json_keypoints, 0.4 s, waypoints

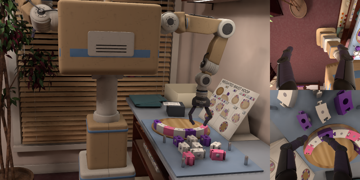R 36 -499 869, 1 -1 -100, 45 89 0, 42, tips 0 -29 146, 0 29 147. L 297 279 1289, 0 0 -100, 0 -100 0, 126, tips 0 75 146, 0 -74 147. Base. Camera -1326 162 1390, 95 -21 -23, -21 -98 4
{"right": {"points": [35.8, -497.7, 988.6, 22.6, -526.1, 868.7, 50.3, -470.9, 868.5], "thumb": [0.0, -29.2, 145.9], "index": [0.0, 29.2, 146.9]}, "left": {"points": [297.5, 279.5, 1408.5, 297.2, 206.4, 1288.5, 297.1, 352.5, 1288.5], "thumb": [0.0, 74.6, 146.0], "index": [0.0, -74.0, 146.6]}, "base": [0.0, 0.0, 0.000]}

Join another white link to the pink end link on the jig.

{"right": {"points": [-23.9, -448.6, 972.8, -25.4, -479.5, 852.8, -21.3, -417.9, 852.8], "thumb": [0.0, -29.4, 145.8], "index": [0.0, 29.1, 146.9]}, "left": {"points": [297.2, 279.8, 1408.5, 297.0, 206.7, 1288.6, 296.9, 352.8, 1288.4]}, "base": [0.0, -0.1, 0.000]}
